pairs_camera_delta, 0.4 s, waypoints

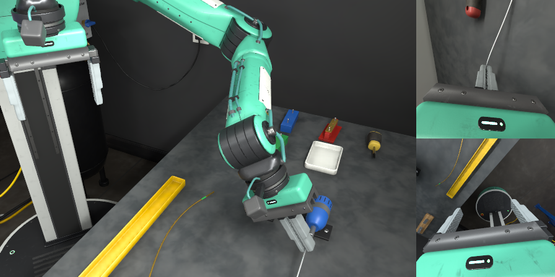R -240 -57 611, -1 84 55, -89 24 -38, 110. L 167 179 646, 51 83 23, -74 28 62, 2. Camera 1403, 0 -84 -55

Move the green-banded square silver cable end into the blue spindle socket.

R: position x=+0 y=+0 z=+0 rotation rx=+0.0 ry=+0.0 rz=-0.1 | L: position x=+2 y=-3 z=+3 rotation rx=+0.1 ry=+0.1 rz=-0.3 grip=-2
